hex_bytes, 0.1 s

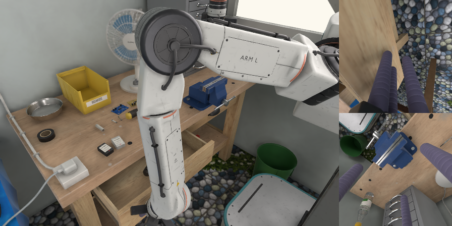R 181 323 915, 0 100 0, -72 0 -69, 116. L -72 727 422, -32 88 34, 61 47 -64, 24. Camera 763, 0 58 81, 100 -1 0

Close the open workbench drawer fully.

8007FE80080080080100080075786B8977FF801CAB
